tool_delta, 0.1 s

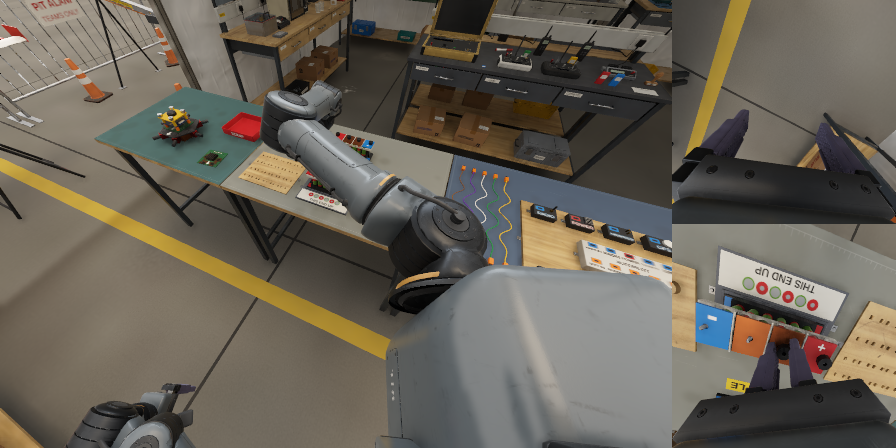R -47 614 683, 0 100 0, -100 0 -7, 18. L -375 695 -71, 0 100 0, -8 0 -100, 94. Base. Head -85 55. Camera 715, 0 82 57, 100 0 0

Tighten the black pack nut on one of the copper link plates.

R500500500500500547482 L500500500 B500500500 E500500
